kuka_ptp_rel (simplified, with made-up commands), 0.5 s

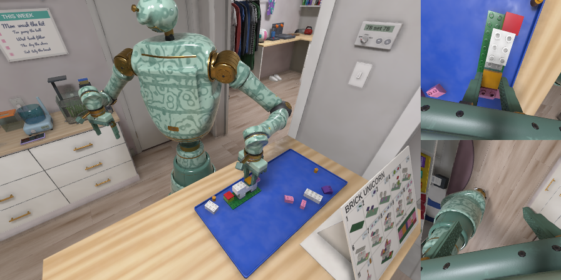R joints -8 47 5 145 161 165 145, 241 -336 148, -3 0 -100, 0 -100 0, 110. L joints -17 50 11 126 94 -123 26, 274 393 86, 0 0 -100, -60 -80 0, 31. Torso joints 374. Base. Camera 825 427 686, -76 -27 -60, -32 95 -3

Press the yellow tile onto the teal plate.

R: PTP_REL {A1 -0.24, A2 -0.10, A3 0.29, A4 -0.01, A5 0.07, A6 -0.12, A7 -0.13}
L: PTP_REL {A1 -0.20, A2 1.32, A3 0.27, A4 1.08, A5 1.50, A6 -0.33, A7 1.58}
L: GRIP(0.0)
